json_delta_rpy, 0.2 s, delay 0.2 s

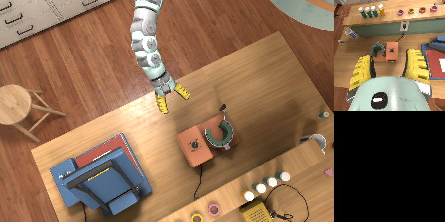R 338 239 452, -14 77 -62, 99 15 -3, 63. Camera 464 416 1337, -10 -18 -98, -89 45 0

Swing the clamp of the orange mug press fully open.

{"arm": {"position": {"x": -49.1, "y": 0.7, "z": -4.6}, "rotation": {"roll": 0.7, "pitch": -0.3, "yaw": 1.6}, "grip": 0.60}}
